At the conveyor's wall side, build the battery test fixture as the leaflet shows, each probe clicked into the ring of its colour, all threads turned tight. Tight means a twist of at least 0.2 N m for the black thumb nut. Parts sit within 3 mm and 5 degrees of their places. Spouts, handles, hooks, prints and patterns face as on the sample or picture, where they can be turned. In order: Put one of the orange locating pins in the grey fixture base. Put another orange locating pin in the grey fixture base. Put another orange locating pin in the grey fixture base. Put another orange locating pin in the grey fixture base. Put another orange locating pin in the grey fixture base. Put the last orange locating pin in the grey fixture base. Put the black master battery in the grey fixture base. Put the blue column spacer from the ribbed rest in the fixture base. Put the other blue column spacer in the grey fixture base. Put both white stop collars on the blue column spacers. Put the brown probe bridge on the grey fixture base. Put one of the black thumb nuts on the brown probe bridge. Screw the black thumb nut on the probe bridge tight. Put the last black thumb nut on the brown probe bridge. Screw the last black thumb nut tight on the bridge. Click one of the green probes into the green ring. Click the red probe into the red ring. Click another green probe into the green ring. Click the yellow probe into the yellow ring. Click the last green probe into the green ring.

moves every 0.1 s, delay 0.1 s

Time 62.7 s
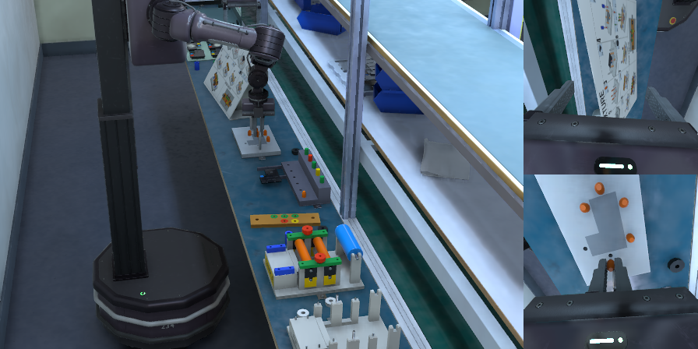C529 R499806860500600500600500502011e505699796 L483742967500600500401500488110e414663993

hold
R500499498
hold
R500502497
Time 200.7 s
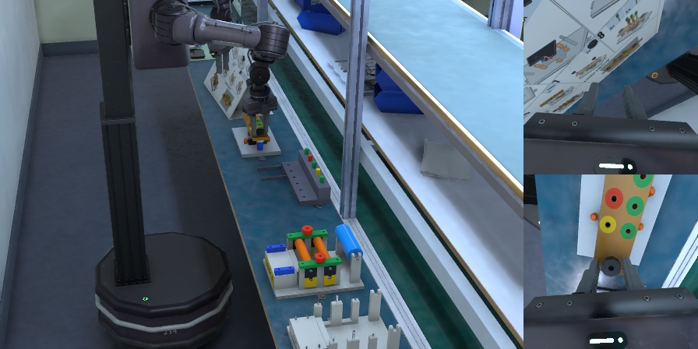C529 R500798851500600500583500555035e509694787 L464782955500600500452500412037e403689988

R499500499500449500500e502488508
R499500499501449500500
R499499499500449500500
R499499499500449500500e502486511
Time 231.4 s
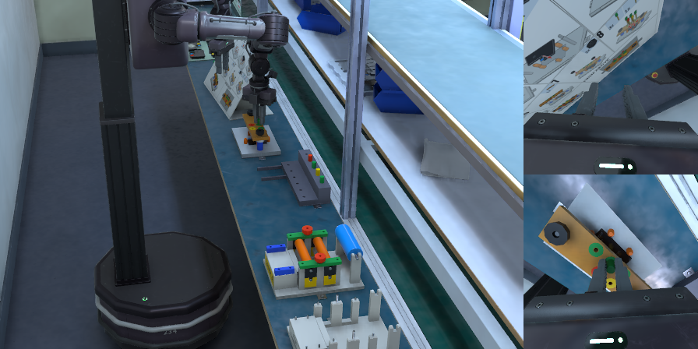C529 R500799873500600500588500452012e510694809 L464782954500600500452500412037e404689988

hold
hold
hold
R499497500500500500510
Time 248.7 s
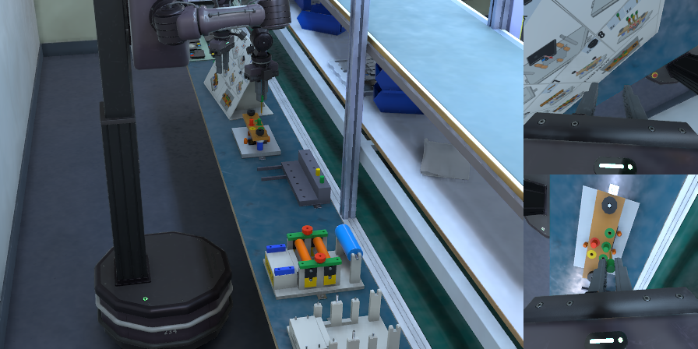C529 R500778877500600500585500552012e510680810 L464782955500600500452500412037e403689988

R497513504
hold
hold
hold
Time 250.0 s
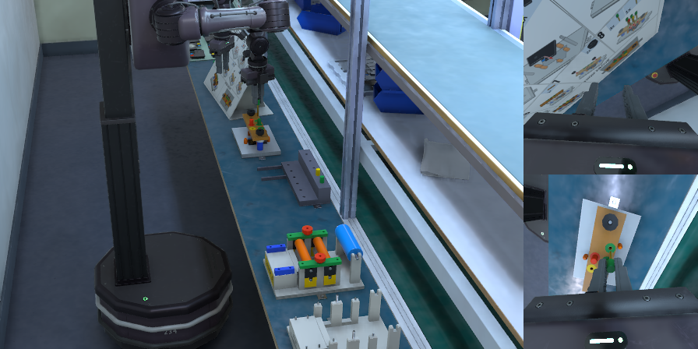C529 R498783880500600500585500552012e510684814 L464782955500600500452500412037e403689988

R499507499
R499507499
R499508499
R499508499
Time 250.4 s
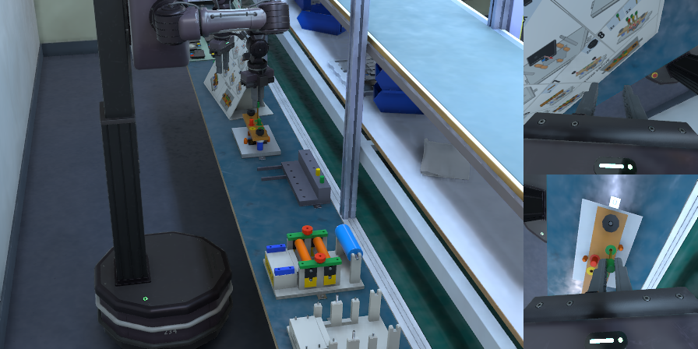C529 R498786880500600500585500552012e510686814 L464782955500600500452500412037e403689988

R499505499
hold
hold
R500511499
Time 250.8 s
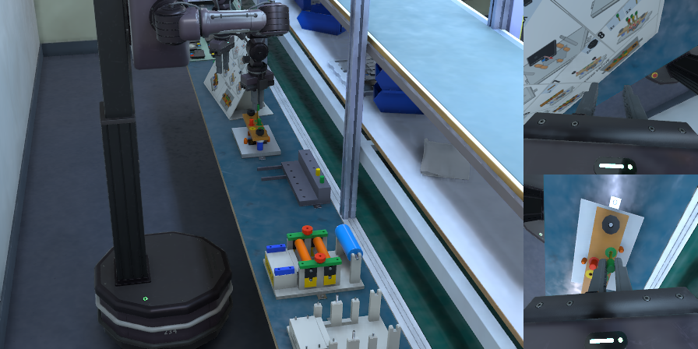C529 R498788880500600500585500552012e510687815 L464782955500600500452500412037e403689988

R500522499
R499524499
R499521499
R499518499e498509507
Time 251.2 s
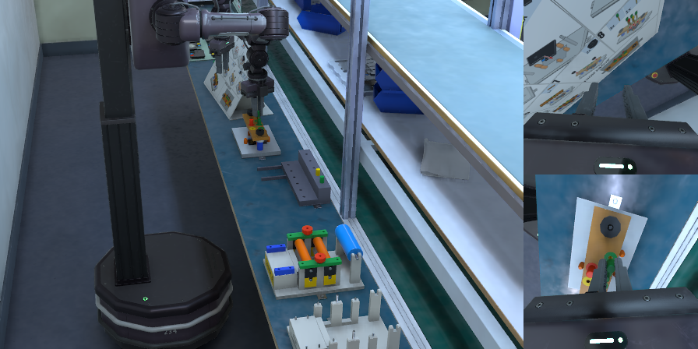C529 R498796880500600500585500552012e510692816 L464782955500600500452500412037e403689988

R499514499
R499513499
hold
hold
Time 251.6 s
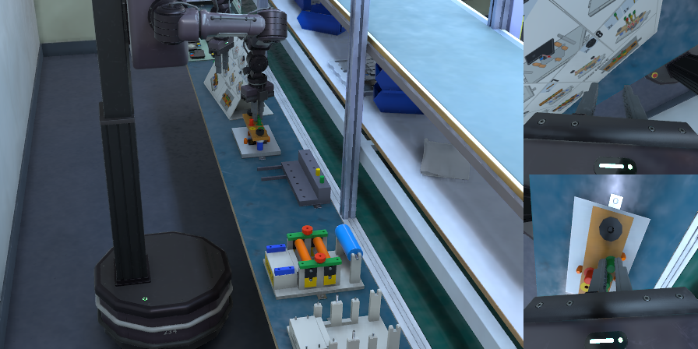C529 R498799880500600500585500552012e509693817 L463782954500600500452500412037e404689988

hold
R499506499
R499499499
R499498499
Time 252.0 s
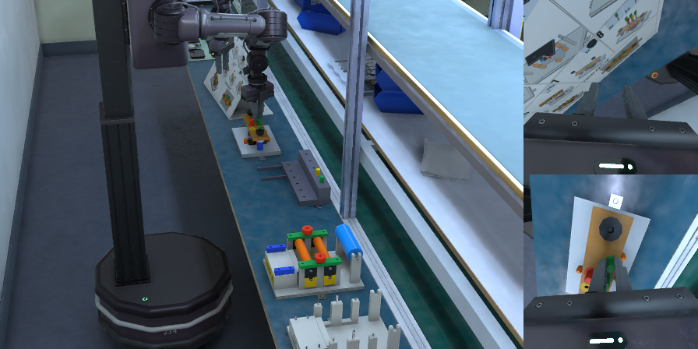C529 R498799880500600500585500552012e509693817 L464782954500600500452500412037e404689988

hold
hold
hold
R499497499500500500510
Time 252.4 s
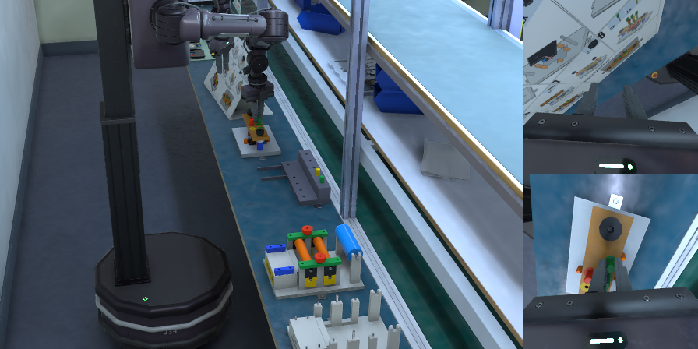C529 R498799880500600500585500552012e510693817 L464782955500600500452500412037e403689988

R499497499500500500508
hold
hold
hold
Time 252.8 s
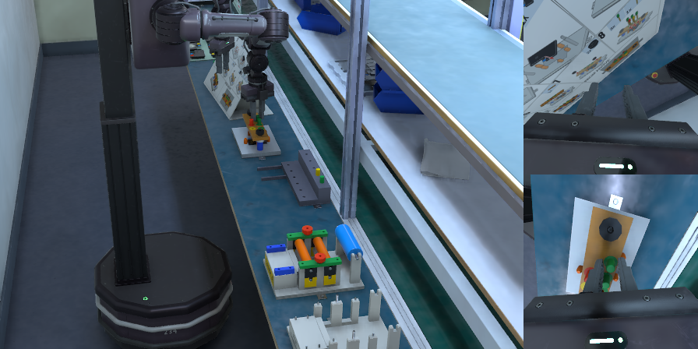C529 R498798880500600500585500552022e510693817 L464782955500600500452500412037e403689988

hold
hold
hold
R499485499
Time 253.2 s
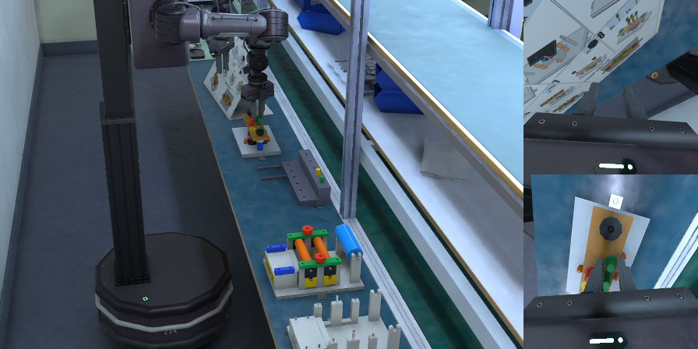C529 R498798880500600500585500552020e510693817 L464782955500600500452500412037e403689988

R501472496500502500505
R508475483500509500500
R515485467500517500500e503490467 Le502501500
R520494457500522500500e502493458
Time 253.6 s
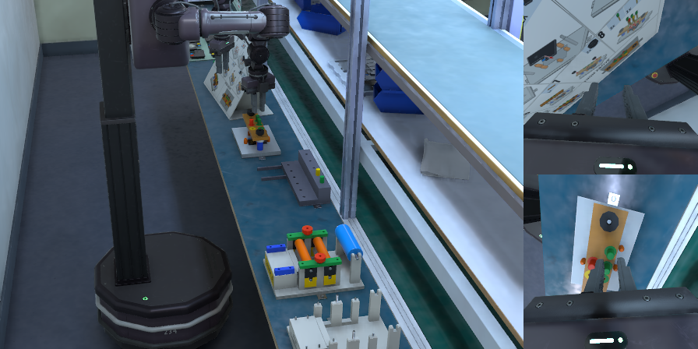C529 R499790877500600500588500547020e511688812 L464782955500600500452500412037e403689988

R523499453500524500500
R523502453500524500500
R523502453500525500500
R522501453500525500500
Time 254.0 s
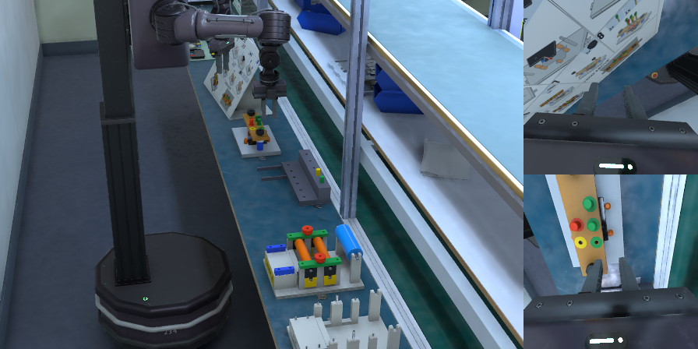C529 R509789858500600500599500514025e510687792 L464782954500600500452500412037e403689988

R522501453500524500500e487500462
R523501453499524500500e487499464
R524501453500525500500e485500468
R523501453500525500500e484501470
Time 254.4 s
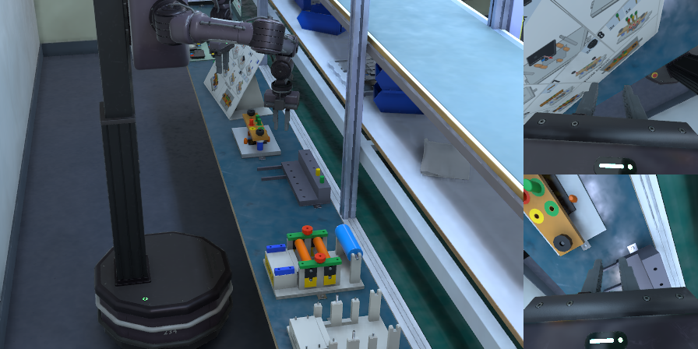C529 R520789838500600500597500476025e505687773 L464782955500600500452500412037e403689988

R523501453500525500500e484501473
R523501453500524500500e485499476
R523501454500524499500
R523501454499525499500
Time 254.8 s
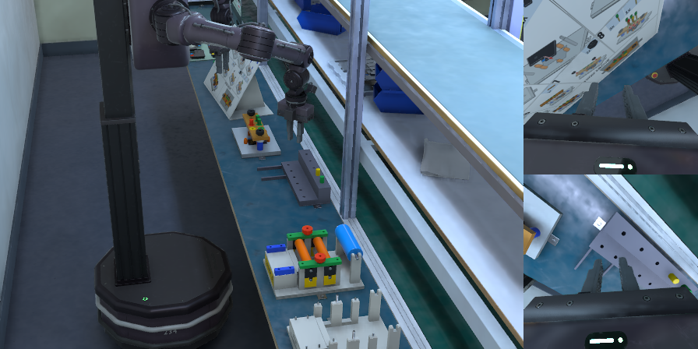C529 R530790817499600500581501441025e497687760 L464782954500600500452500412037e403689988

R522502454499525500500
R522502454500525500500
R521504456500524500500
R516509467500517500500
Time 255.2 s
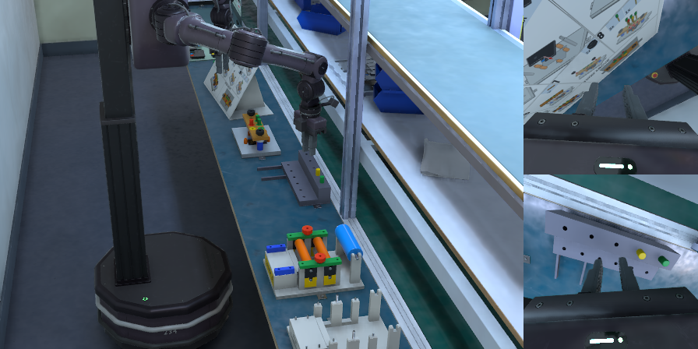C529 R541791797500600500553500415025e491688753 L464782954500600500452500412037e403689988

R510512480500510499500
R504508491
hold
R499499500
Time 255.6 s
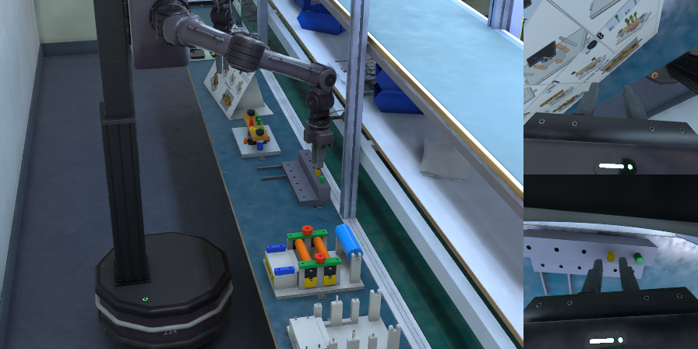C529 R546795786500600500536500407025e490690752 L464782954500600500452500412037e403689988

hold
hold
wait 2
R499500501
hold
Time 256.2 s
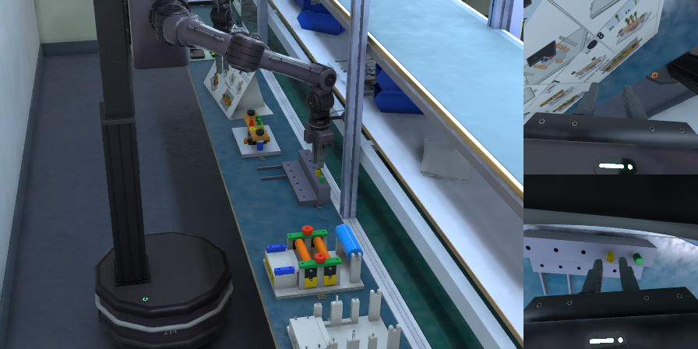C529 R546795786500600500537500407025e490690752 L464782954500600500452500412037e403689988

hold
R498499500
hold
R499506500
R500518500e509505509
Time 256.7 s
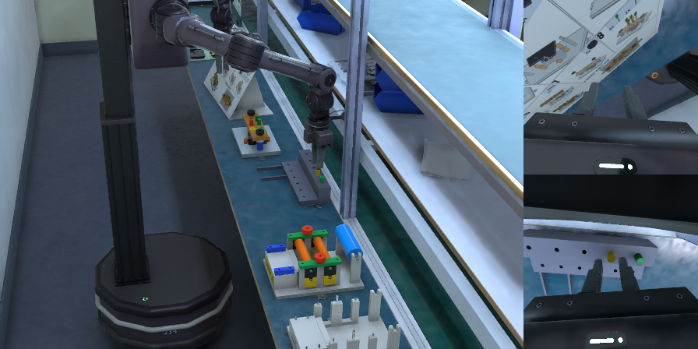C529 R546795787500600500537500407025e490690752 L464782954500600500452500412037e403689988

R500520500500500500476
R500511500
R499505499
hold
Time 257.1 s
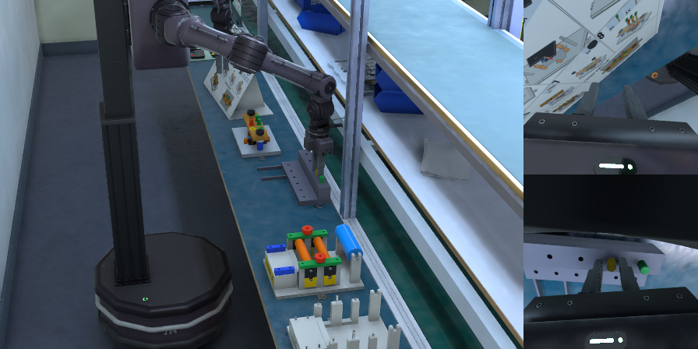C529 R546802787500600500537500407025e492692754 L464782954500600500452500412037e403689988

hold
hold
hold
R499499500
hold
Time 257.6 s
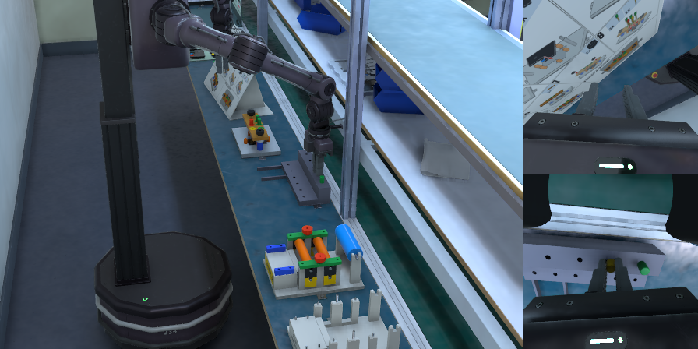C529 R546803787500600500537500407012e492693754 L464782954500600500452500412037e403689988

hold
R499490500
R499480500
R499475499
R499473500
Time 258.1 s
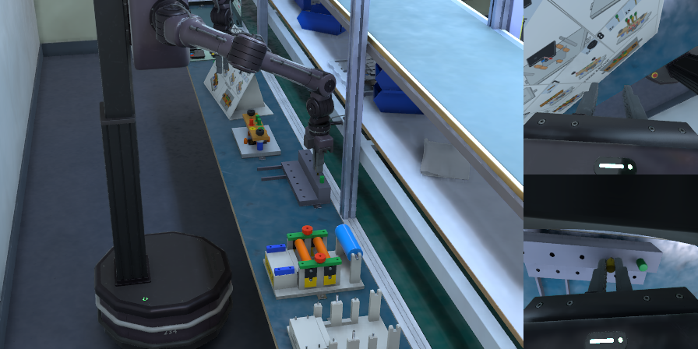C529 R546798787500600500537500407012e491691753 L464782954500600500452500412037e403689988

R499472500
R497474502
R489479515500496501500
R480483529500491500500e502492504
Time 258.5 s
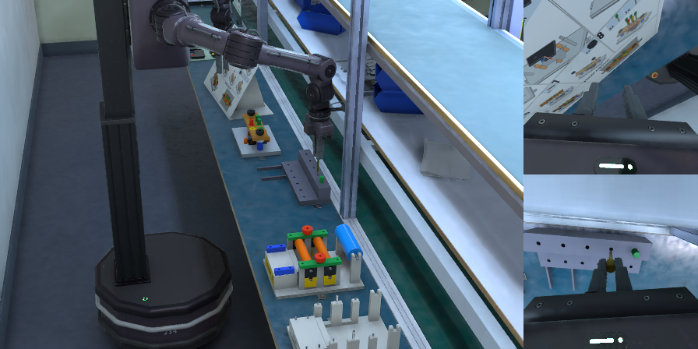C529 R546787787500600500537500407012e489687750 L464782954500600500452500412037e403689988

R473489538500487500500
R470494543500486500500
R469496544500486500500
R469496543500486501500
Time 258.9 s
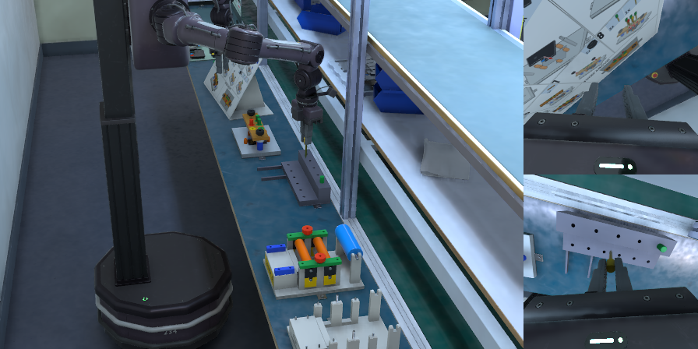C529 R535782803500600500552500415012e490685751 L464782954500600500452500412037e403689988

R470496543500486501500e516496518
R470496543500486500500e517497521
R470496543500486500500e518498524
R469496543501486500500e518499528
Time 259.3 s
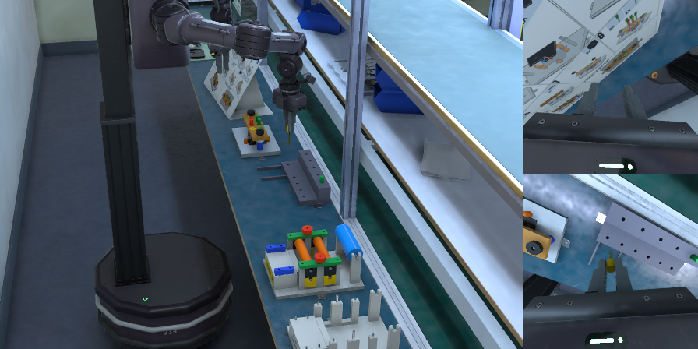C529 R522780822500600499569499428012e496684759 L464782954500600500452500412037e403689988

R469496542501486500500e518500532
R470496542500486500500e519494538
R470496543500486500500e518489545
R470496543500486501500e516492545
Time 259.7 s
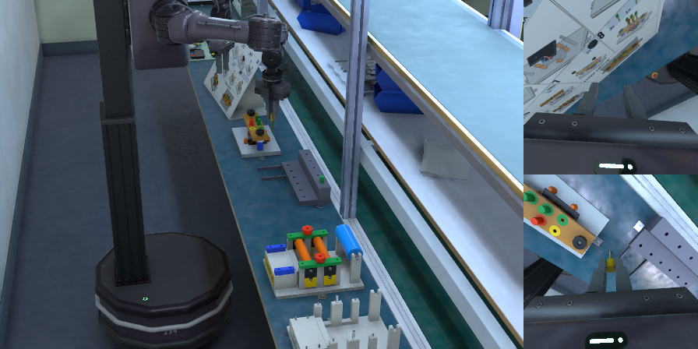C529 R509779841501600500583499445012e504683773 L464782954500600500452500412037e403689988

R470498542500485501500e512499546 Le502498500
R472503539501486500500e509503544
R479511527501491500500
R489515515501496500500
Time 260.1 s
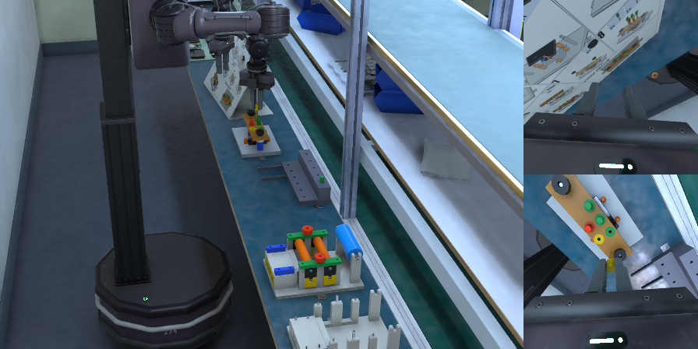C529 R496779860500600499593500464012e510682794 L464782955500600500452499412037e403689988

R495511505500498500500
hold
R499500499
hold
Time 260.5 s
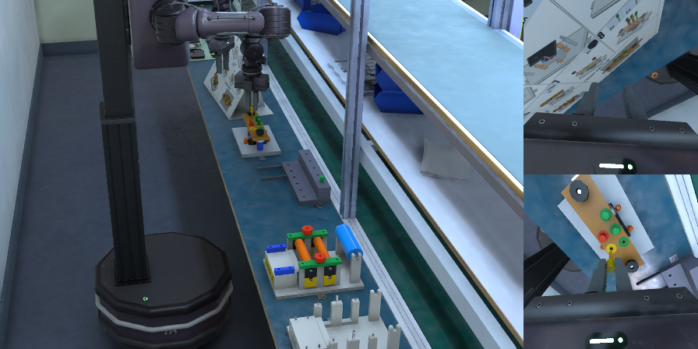C529 R494783864500600499595500468012e511684800 L464782954500600500452500412037e403689988

hold
hold
R500499498
hold
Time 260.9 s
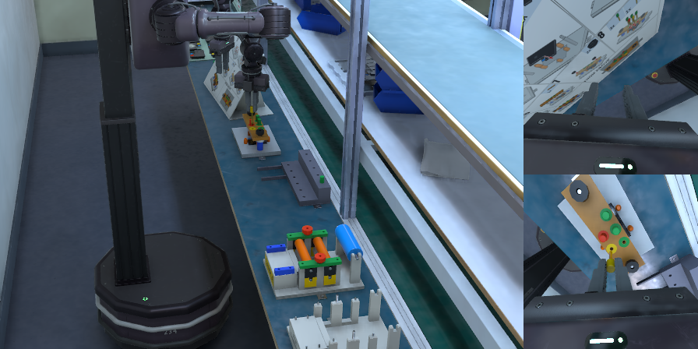C529 R493783864500600499595500468012e511685800 L464782955500600500452500412037e403689988

hold
hold
R500502498
R500505498
R500507499
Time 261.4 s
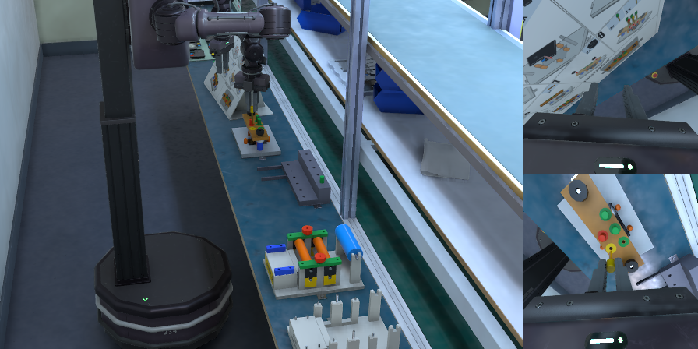C529 R494783864500600499595500468012e511685799 L464782955500600500452500412037e403689988

R499507499
R499508499
R499508499
R499505499
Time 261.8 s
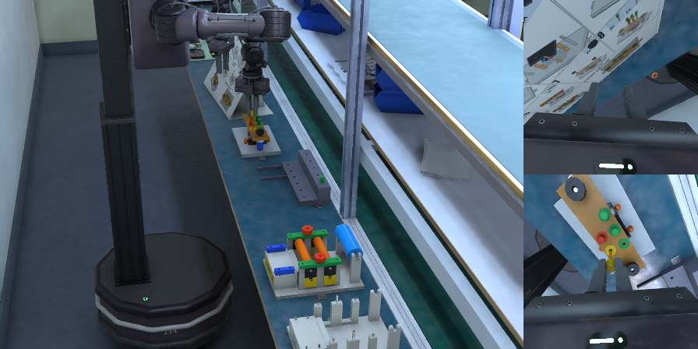C529 R494787864500600499595500468012e511687800 L464782955500600500452500412037e403689988

hold
hold
hold
R500511499
R500522499
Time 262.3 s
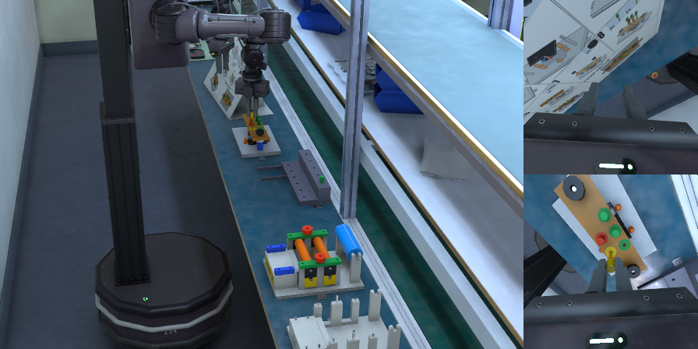C529 R494788864500600499595500468012e511688800 L464782955500600500452500412037e403689988

R499525499
R499522499e500510504
R499518498
R499513499
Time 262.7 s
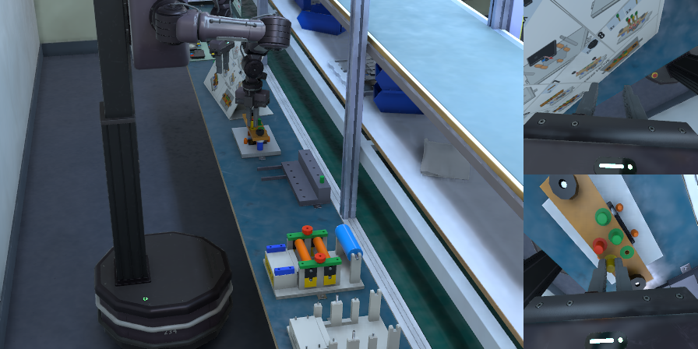C529 R494799864500600499595500468012e511693802 L464782955500600500452500412037e403689988

R500513499
hold
hold
hold
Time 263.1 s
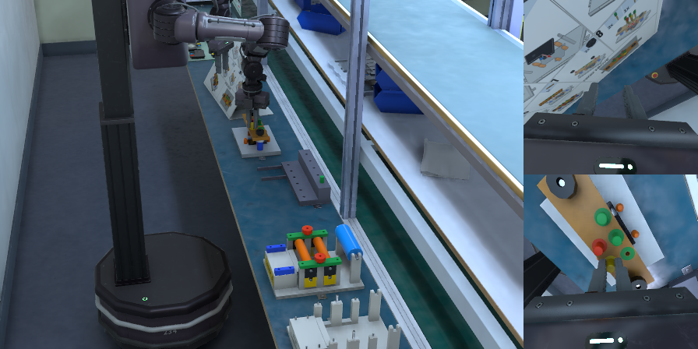C529 R494799864500600500595500468012e511694802 L463782954500600500452500412037e404689988

R500506498
R500499498
R499498499
hold
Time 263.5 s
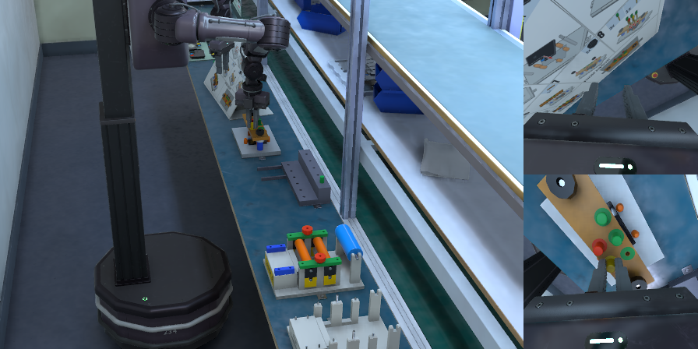C529 R494799864500600500595500468012e511694802 L464782955500600500452499412037e404689988

hold
R500497499
R500497499500500500510
R500497499500500500507
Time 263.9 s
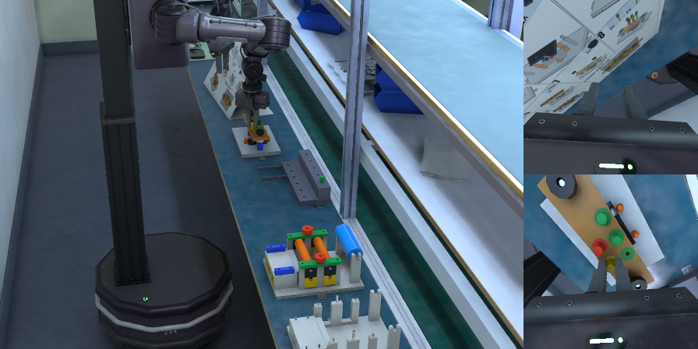C529 R494799864500600500595500468012e511694802 L464782955500600500452500412037e403689988

hold
hold
hold
hold
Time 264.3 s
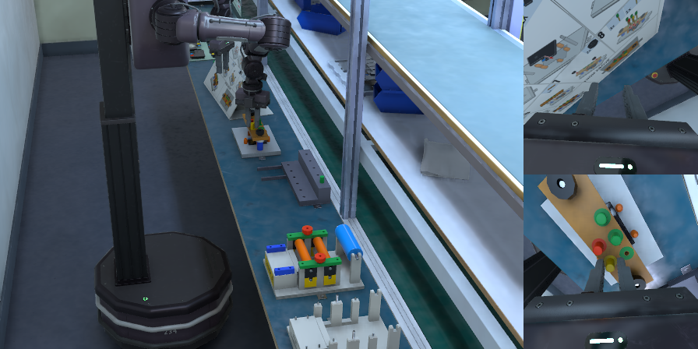C529 R494798864500600500595500468019e511693802 L464782955500600500452500412037e403689988

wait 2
R499485499
R500471496500501500506
R509474483500505500500
R518486469500509500500e496486467
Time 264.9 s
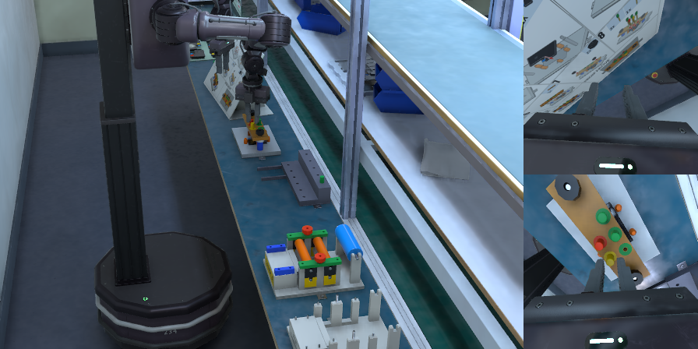C529 R494792864500600500595500468019e511690800 L464782955500600500452500412037e403689988

R524495459500511500500
R526499455500512500500
R526501455500512500500
R526502456500512500500
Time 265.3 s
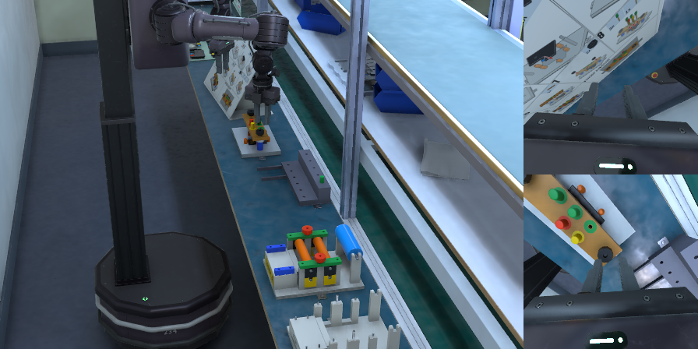C529 R504788848500600500588500453025e508686782 L464782954500600500452500412037e403689988

R526502455500512500500e484496465
R526501455500512499500
R526501455500512499500
R526502455500513500500
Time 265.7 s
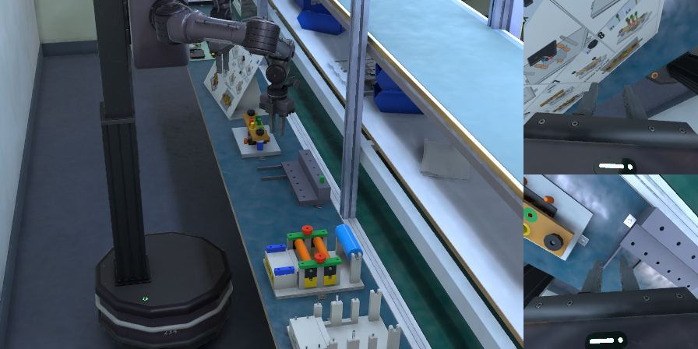C529 R516789828500600500578500438025e500684765 L464782955500600500452500412037e403688988

R527501455500513500500
R527501455500512500500e486497483
R526501456500512500500
R526501456499512500500
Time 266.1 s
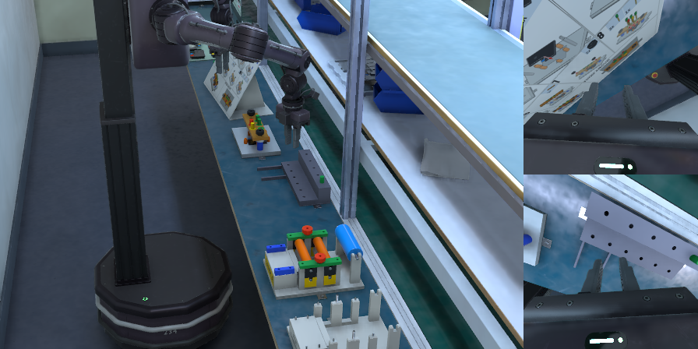C529 R528790808500600501565501424025e492684754 L464782954500600500452500412037e403689988

R526501455499512500500
R526501455500513499500
R526502456500513499500
R524504459500512500500
